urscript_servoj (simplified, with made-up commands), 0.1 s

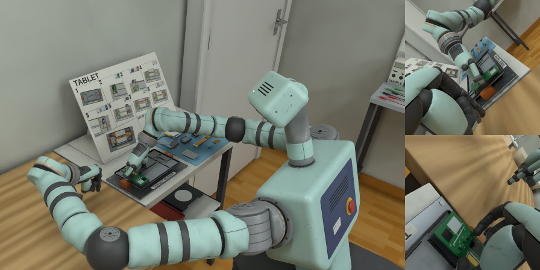R joints 97 21 -49 71 104 -84 -6, 605 114 21, 13 0 -99, 0 100 0, 22, tips 14 15 91, 14 62 92, 5 38 53. L joints 84 81 -57 79 -59 85 80, 602 270 69, 3 -33 -94, -8 94 -33, 0, tips 18 -37 67, 15 -39 104, 5 -37 62. Torso joints 82. Base. Camera -104 866 814, 46 -73 -52, -81 -58 10
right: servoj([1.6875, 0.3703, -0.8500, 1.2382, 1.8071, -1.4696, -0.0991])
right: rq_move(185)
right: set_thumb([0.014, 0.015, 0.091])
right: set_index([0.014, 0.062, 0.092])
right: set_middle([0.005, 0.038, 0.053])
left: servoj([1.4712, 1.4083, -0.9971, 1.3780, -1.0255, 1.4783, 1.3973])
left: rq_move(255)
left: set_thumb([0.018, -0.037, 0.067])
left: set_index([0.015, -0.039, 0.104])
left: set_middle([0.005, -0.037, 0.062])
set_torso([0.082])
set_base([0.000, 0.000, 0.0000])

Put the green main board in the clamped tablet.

right: servoj([1.6859, 0.3677, -0.8488, 1.2311, 1.8151, -1.4720, -0.1011])
right: rq_move(233)
right: set_thumb([0.014, 0.019, 0.090])
right: set_index([0.015, 0.058, 0.090])
right: set_middle([0.005, 0.037, 0.054])
left: set_index([0.014, -0.039, 0.104])
left: set_middle([0.005, -0.036, 0.062])
set_base([0.000, 0.000, 0.0001])
